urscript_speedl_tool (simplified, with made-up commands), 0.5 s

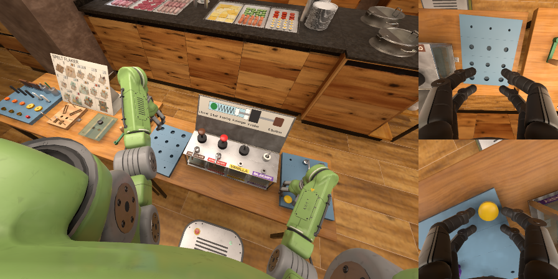R 387 785 189, 0 100 0, -78 0 63, 46, tips 18 -31 147, 18 31 146, -18 31 146, -18 -31 147. L -268 603 483, 0 100 0, -95 0 32, 44, tips 18 30 146, 18 -30 147, -18 -30 147, -18 30 147. Base. Camera 833, 0 84 55, 100 0 0

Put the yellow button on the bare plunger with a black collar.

right: speedl(in_tool([0.000, 0.000, 0.000, 0.00, 0.00, 0.00]), a=5)
right: rq_move(218)
right: set_thumb([0.000, 0.019, -0.001])
right: set_index([0.000, -0.020, -0.001])
right: set_middle([0.000, -0.020, -0.001])
right: set_ring([0.000, 0.021, -0.001])
left: speedl(in_tool([0.000, 0.000, 0.000, 0.00, 0.00, 0.00]), a=5)
left: rq_move(166)
left: set_thumb([0.000, 0.000, 0.000])
left: set_index([0.000, 0.000, 0.000])
left: set_middle([0.000, 0.000, 0.000])
left: set_ring([0.000, 0.000, 0.000])
set_base([0.000, 0.000, 0.000])
